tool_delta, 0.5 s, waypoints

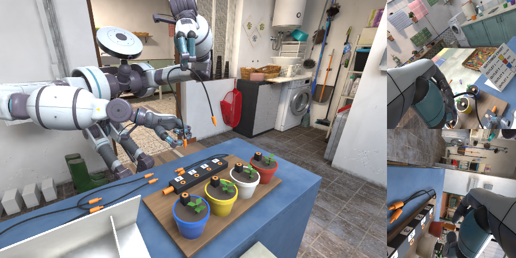R -25 309 612, 75 44 -50, 57 -4 82, 11, tips 24 36 133, 26 80 134, 8 54 92. L -25 65 614, 3 98 -17, -19 18 97, 0, tips 24 -49 133, 28 -64 135, 9 -56 79. Base. Camera 455, 0 39 92, 100 0 0

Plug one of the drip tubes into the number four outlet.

R500500500500500500494t499503500i500494500m500500501 L500500500t503479488i504519487m500500500 B500500500
